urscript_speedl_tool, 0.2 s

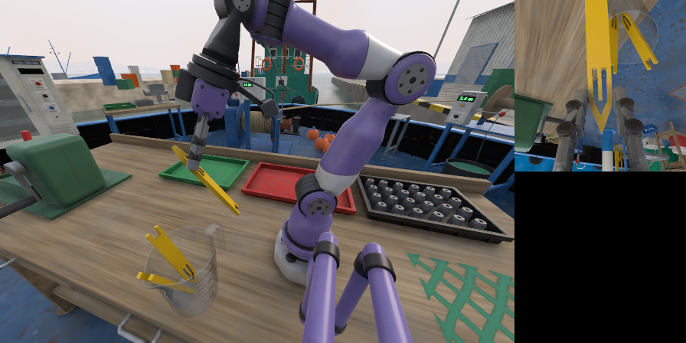R -105 120 264, -37 93 -6, 24 4 -97, 25. Camera 432, 0 50 87, 100 0 0

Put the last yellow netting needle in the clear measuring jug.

speedl(in_tool([-0.148, 0.110, -0.017, -0.28, -0.46, -0.46]), a=5)
rq_move(255)
